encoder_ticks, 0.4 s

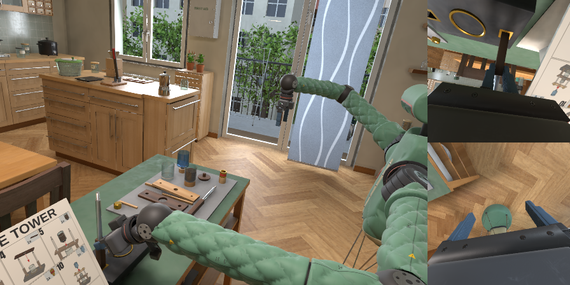R joints 115 49 -94 114 -69 97 -114, 658 -186 261, 0 0 -100, 0 -100 0, 110. L joints 114 90 -113 84 89 -38 2, 774 891 116, 79 9 -61, -12 99 -1, 17. Torso joints 452. Base. Camera 244 1307 660, 45 -82 -35, -86 -51 10
3354,2605,982,3350,1261,3149,753,110,3340,3067,765,3003,3057,1615,2074,17,452,0,0,2048

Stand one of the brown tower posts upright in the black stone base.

3354,2606,982,3350,1261,3149,753,110,3340,3066,765,3002,3053,1608,2074,32,452,0,0,2048
